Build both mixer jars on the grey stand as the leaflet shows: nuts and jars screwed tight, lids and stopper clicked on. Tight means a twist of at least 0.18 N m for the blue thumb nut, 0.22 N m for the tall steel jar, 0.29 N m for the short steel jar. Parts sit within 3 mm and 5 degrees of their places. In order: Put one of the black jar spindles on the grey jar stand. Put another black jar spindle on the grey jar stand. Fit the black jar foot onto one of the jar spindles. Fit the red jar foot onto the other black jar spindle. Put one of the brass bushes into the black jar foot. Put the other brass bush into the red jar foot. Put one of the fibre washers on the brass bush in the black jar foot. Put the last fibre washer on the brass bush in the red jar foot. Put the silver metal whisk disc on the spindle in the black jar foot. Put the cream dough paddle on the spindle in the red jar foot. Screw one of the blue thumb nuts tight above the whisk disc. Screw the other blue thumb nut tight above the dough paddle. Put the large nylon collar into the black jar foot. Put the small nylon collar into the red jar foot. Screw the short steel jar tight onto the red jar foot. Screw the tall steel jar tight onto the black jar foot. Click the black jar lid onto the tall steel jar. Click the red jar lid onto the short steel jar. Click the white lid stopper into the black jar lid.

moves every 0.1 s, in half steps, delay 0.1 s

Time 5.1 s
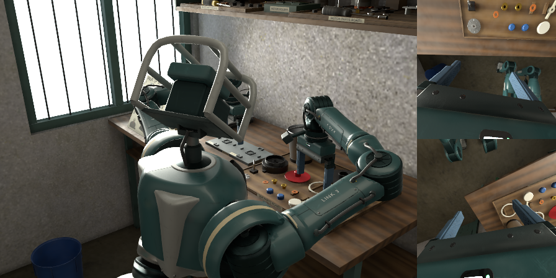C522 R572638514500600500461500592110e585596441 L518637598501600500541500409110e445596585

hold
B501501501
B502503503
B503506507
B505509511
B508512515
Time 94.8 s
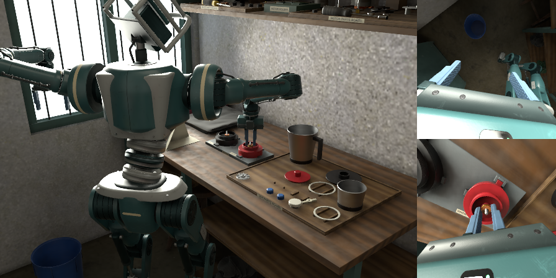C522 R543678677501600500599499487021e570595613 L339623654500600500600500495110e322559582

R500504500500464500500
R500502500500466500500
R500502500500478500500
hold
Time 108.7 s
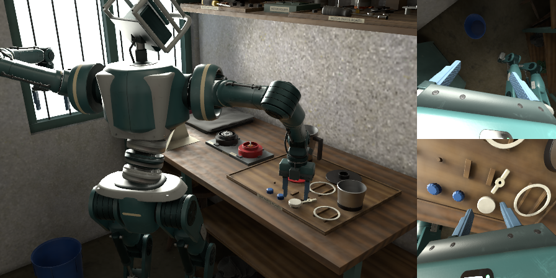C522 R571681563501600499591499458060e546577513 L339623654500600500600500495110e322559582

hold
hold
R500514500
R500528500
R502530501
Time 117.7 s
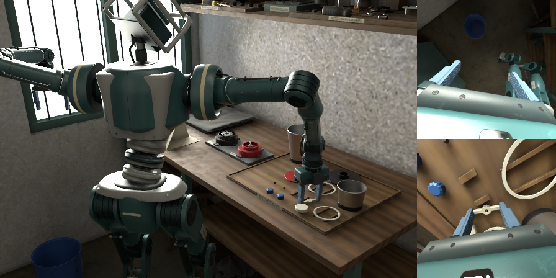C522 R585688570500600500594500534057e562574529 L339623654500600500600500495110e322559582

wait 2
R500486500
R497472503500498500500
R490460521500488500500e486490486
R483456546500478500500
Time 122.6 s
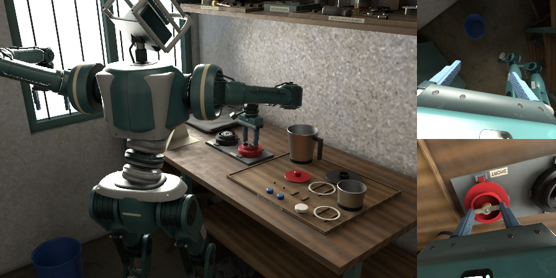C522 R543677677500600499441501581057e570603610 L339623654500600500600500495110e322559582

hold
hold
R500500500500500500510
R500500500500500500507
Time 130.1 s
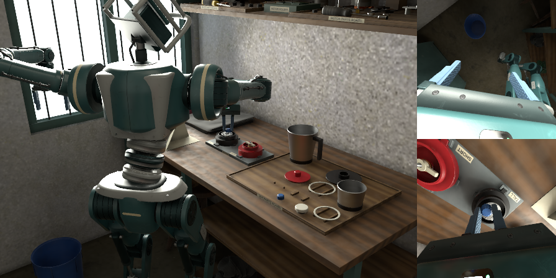C522 R519671709500600499400501503024e542604641 L339623654500600500600500495110e322559582

R499500510500498500500
hold
hold
hold
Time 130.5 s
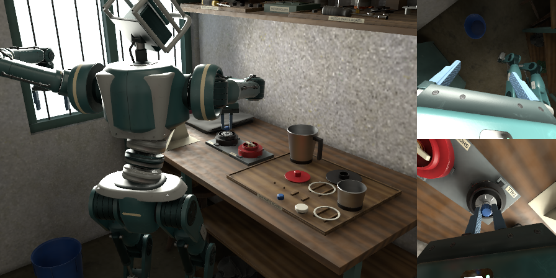C522 R519671712500600499400500500024e541604642 L339623654500600500600500495110e322559582

R501504498
R501506498500502500500
R501506498500516500500
R500504500500530500500
R500504500500536500500
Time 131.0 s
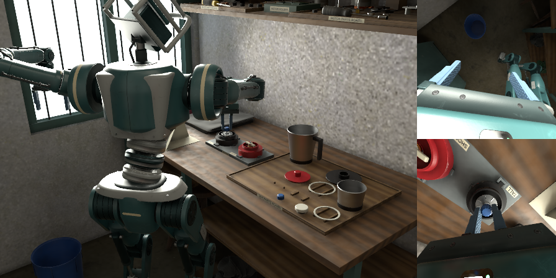C522 R519672711500600500400500509024e541604641 L339623654500600500600500495110e322559582

R500506500500536500500
R500506500500536500500
R500504500500538500500
R500502500500538500500
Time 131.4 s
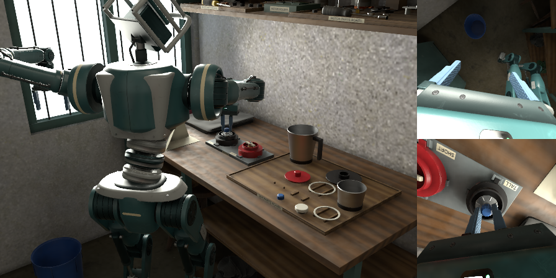C522 R519673711500600500405500532024e541605641 L339623654500600500600500495110e322559582

R500500500500534500500
R500502500500520500500
hold
hold
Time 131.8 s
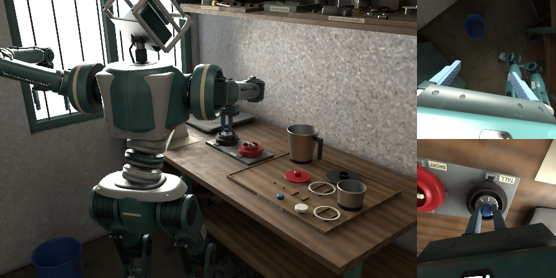C522 R519674711500600500415500553024e541605641 L339623654500600500600500495110e322559582

hold
hold
R500504500500544500504
R500504500498588499500
R500504500498606499500
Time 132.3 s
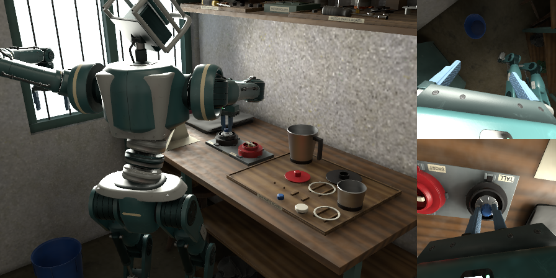C522 R519674711500600500429500570024e540605641 L339623654500600500600500495110e322559582

R500504500500606500500
R500504500500606500500
R502504501500608500500
R500504500500608500500
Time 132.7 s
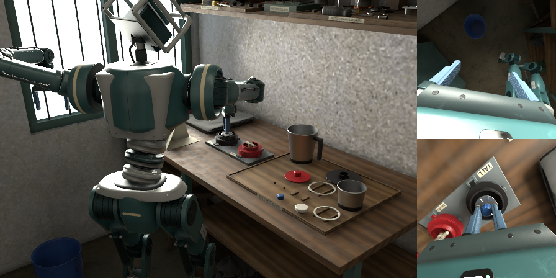C522 R519674712500600500499500600024e540606641 L339623654500600500600500495110e322559582

R500504500500608500500
R500504500500606500500
R500504500500606500500
R500504500500608500500
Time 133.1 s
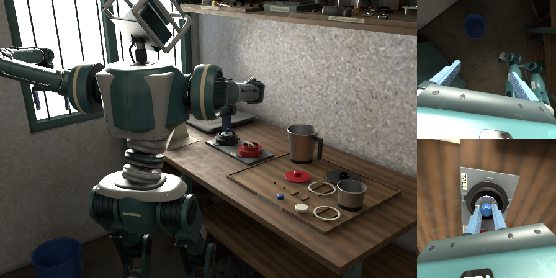C522 R519674712501600500571500571024e540607641 L339623654500600500600500495110e322559582

R500504500499608502500
R500504500499606502500
R500504500500606500500
R500504500500606500500
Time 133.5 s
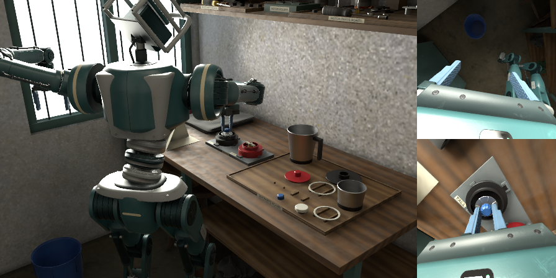C522 R519674712500600500600500500024e540608641 L339623654500600500600500495110e322559582

R500504500500608500500
R500504500500608500500
R500504500500606500500
R500504500499606502500
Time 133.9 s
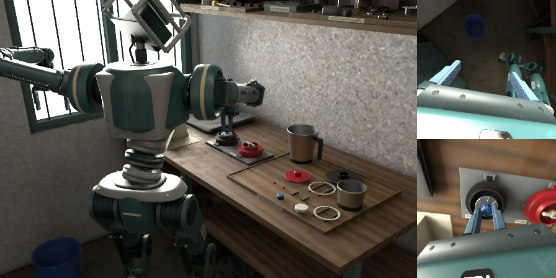C522 R519674711501600500570500428024e540609640 L339623654500600500600500495110e322559582

R500504500499606502500
R500504500500608500500
R499504502500608500500
R499504502500606500500
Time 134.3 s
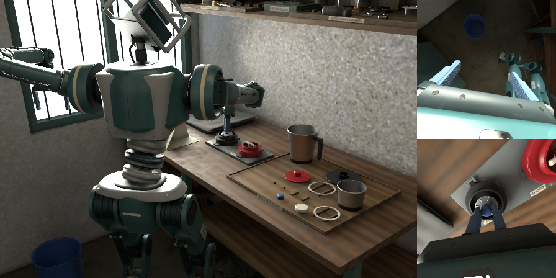C522 R519674711501600500498500400024e540611640 L339623654500600500600500495110e322559582

R499504502500606500500
R499504502500606500500
R500504500500600500500
R500504500500564500500
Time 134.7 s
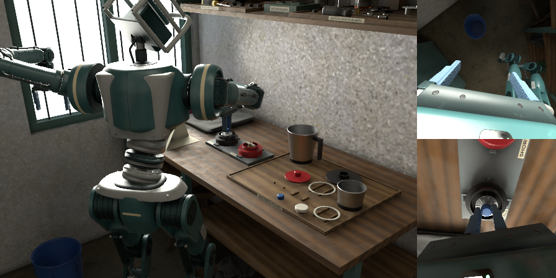C522 R519674711501600499428500430024e539612640 L339623654500600500600500495110e322559582

hold
hold
hold
R500502500500458500510
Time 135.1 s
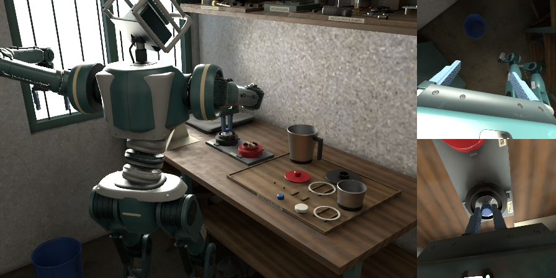C522 R519674711501600499417500445024e539612640 L339623654500600500600500495110e322559582

R500502500502414501509
R500502500502398501500
R500498500500396500500
R499498502500396500500
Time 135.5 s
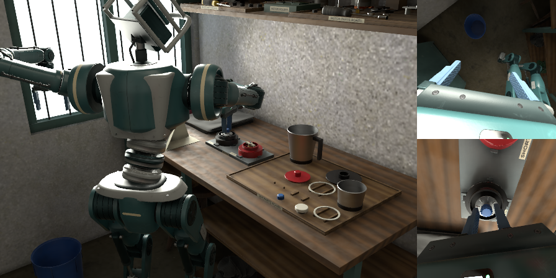C522 R519674711501600500462500408033e540611640 L339623654500600500600500495110e322559582

R499500502500396500500
R500500500500396500500
R500500500500396500500
R500500500502396501500
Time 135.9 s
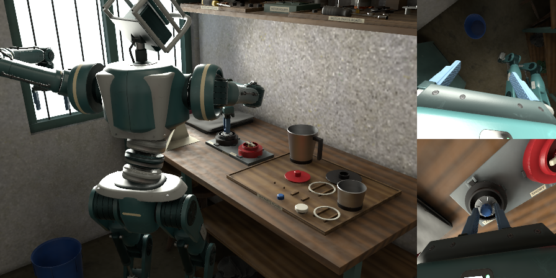C522 R519674711501600500538499407033e540609641 L339623654500600500600500495110e322559582

R500500500502396501500
R502500501500396500500
R500500500500396500500
R500500500500396500500
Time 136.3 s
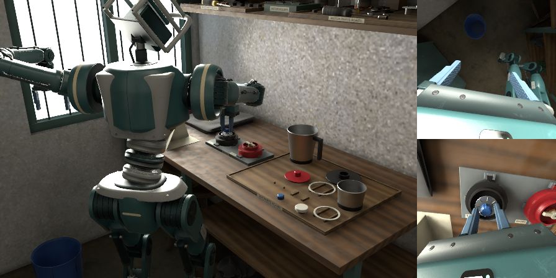C522 R519674711501600500592499460033e540608641 L339623654500600500600500495110e322559582

R500500500502396501500
R500500500502396501500
R500500500500396500500
R500500500500396500500
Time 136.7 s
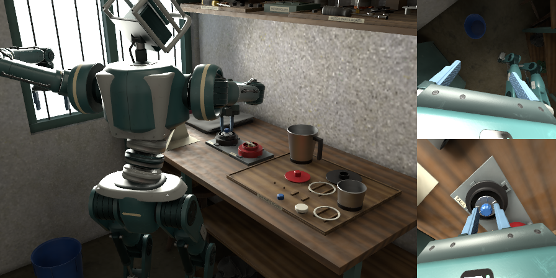C522 R519674711500600500593500536033e540607641 L339623654500600500600500495110e322559582

R500500500500396500500
R500500500500396500500
R500500500500396500500
R500500500502396501500
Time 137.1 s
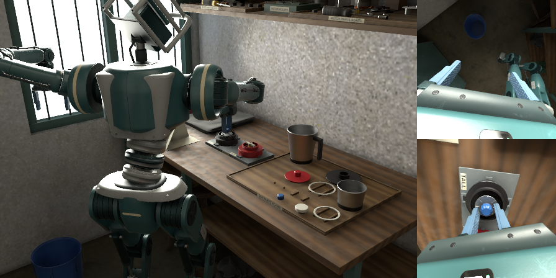C522 R519674711501600499541500591033e540606641 L339623654500600500600500495110e322559582

R500500500502396501500
R500500500500396500500
R500500500500396500500
R500500500500396500500
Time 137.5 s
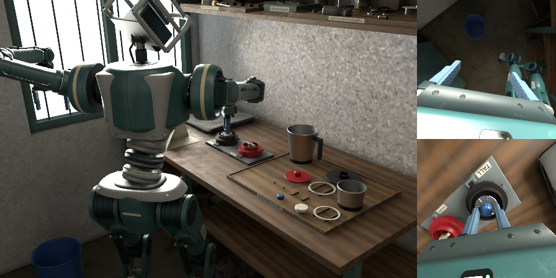C522 R519674712500600500465500594033e540605641 L339623654500600500600500495110e322559582

R501500498500396500500
R500500500500396500500
R500500500500396500500
R500500500500396500500
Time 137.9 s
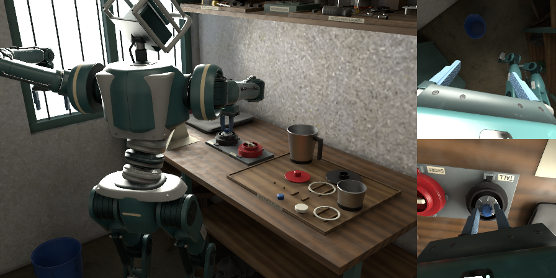C522 R519674711500600500409501542033e540605641 L339623654500600500600500495110e322559582

R500500500500404500500
R500500500500438500500
hold
hold
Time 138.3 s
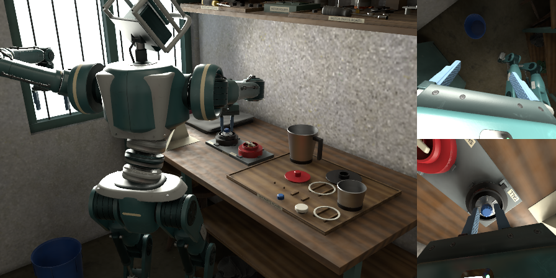C522 R519674711501600500401501487033e540604642 L339623654500600500600500495110e322559582

hold
R500500500500544500485
R500500500500586500500
R500502500500602500500
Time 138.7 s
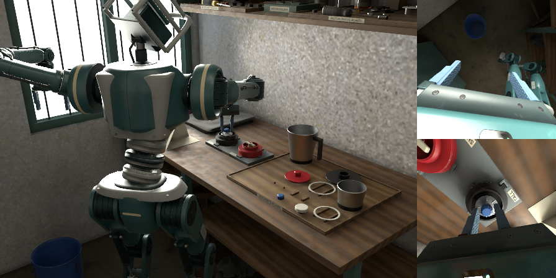C522 R519674711501600500400501509026e540605642 L339623654500600500600500495110e322559582

R500500500500604500500
R500500500500606500500
R500500500500604500500
R500500500500604500500
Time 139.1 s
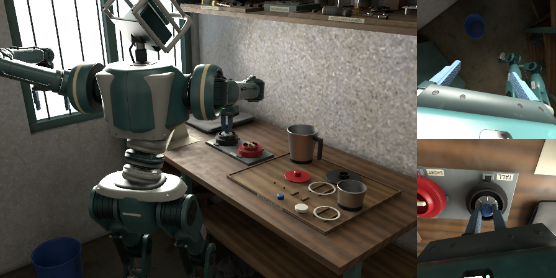C522 R519674711501600500435501576024e540605641 L339623654500600500600500495110e322559582

R500500500500604500500
R500500500500604500500
R500500500500604500500
R500500500500604500500
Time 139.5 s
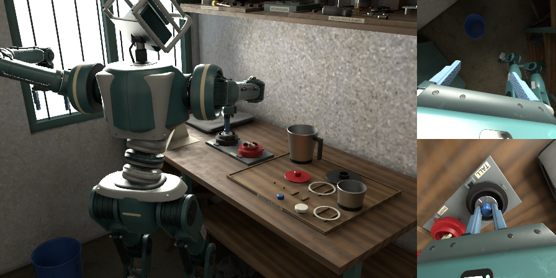C522 R519674711500600500507500600024e541606641 L339623654500600500600500495110e322559582

R500500500498604499500
R500500500498604499500
R500500500500604500500
R501500498500604500500
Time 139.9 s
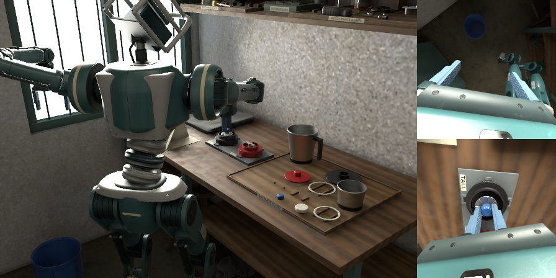C522 R519674712501600500575500567024e540607641 L339623654500600500600500495110e322559582

R501500498500604500500
R500500500498604499500
R500500500498604499500
R500500500500604500500
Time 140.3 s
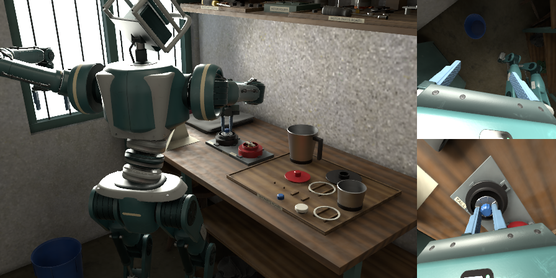C522 R519674712501600500600499495024e540608641 L339623654500600500600500495110e322559582

R500500500500604500500
R500500500500604500500
R500500500500604500500
R500500500500604500500
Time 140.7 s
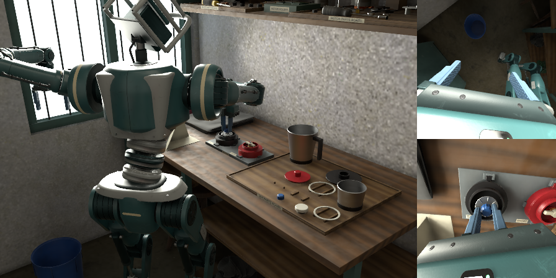C522 R519674711501600500568500427024e540609641 L339623654500600500600500495110e322559582

R500500500500606500500
R500500500498604499500
R500500500500604500500
R500500500500604500500
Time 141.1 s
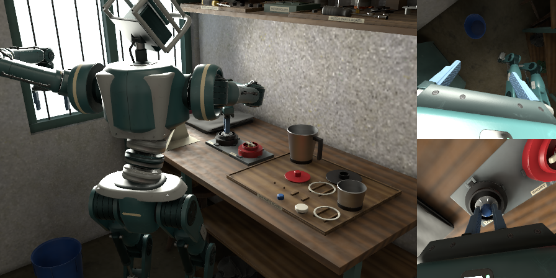C522 R519674711501600500497500400024e540610640 L339623654500600500600500495110e322559582

R500500500500604500500
R500500500500604500500
R500500500500598500500
R500500500499562502500
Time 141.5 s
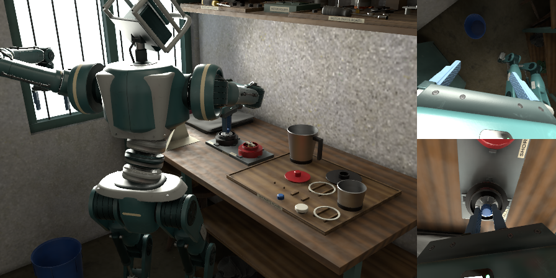C522 R519674711501600500428501431024e539611640 L339623654500600500600500495110e322559582

hold
hold
hold
R500500500500456500510
